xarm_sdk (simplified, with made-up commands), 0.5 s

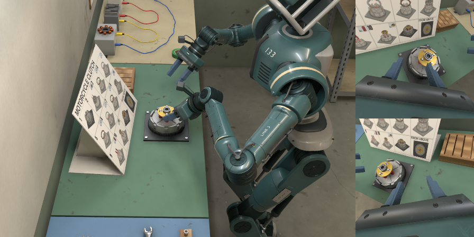R 430 -151 127, 61 36 -70, 50 -87 -1, 60. L 441 70 123, 61 -42 -67, -57 -82 0, 60. Base. Camera 465 1459 1236, -3 -77 -63, -100 1 3
right.set_servo_cartesian([430.3, -150.7, 127.1, -179.4, -45.3, 29.5])
right.set_gripper_position(466)
left.set_servo_cartesian([440.9, 70.3, 122.7, -179.8, -47.6, -34.9])
left.set_gripper_position(465)
base.move(0.0, 0.0, 0.0)

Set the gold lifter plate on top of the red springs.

right.set_servo_cartesian([430.2, -150.7, 127.2, -179.4, -45.2, 29.5])
left.set_servo_cartesian([431.7, 151.1, 124.6, -179.8, -44.9, -30.4])
base.move(-0.1, 0.0, 0.0)
